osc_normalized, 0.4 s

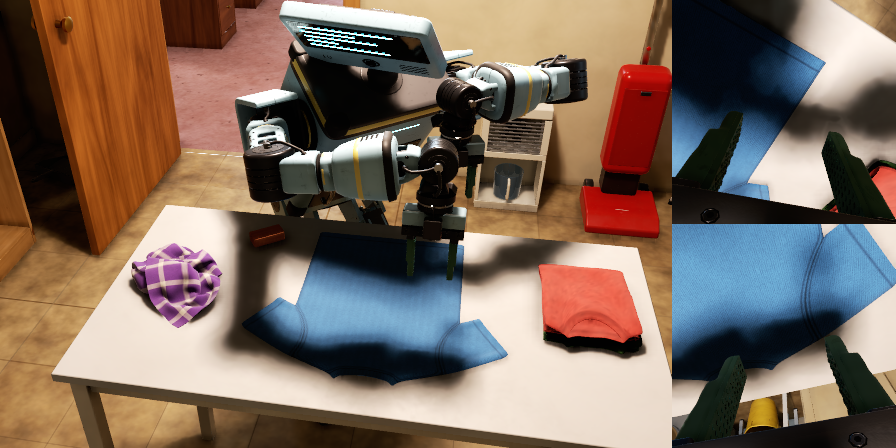R 612 -184 974, 19 -15 -97, 65 76 1, 61. L 424 4 984, 9 -5 -99, 40 92 -1, 61. Base. Camera 1470 -850 1813, -72 40 -56, 49 87 -1

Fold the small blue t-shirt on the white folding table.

[0.301, 0.218, -0.223, -0.029, -0.035, -0.005, 0.22, -0.003, 0.077, -0.272, -0.023, -0.062, -0.262, 0.21, 0.000, 0.000, 0.000]
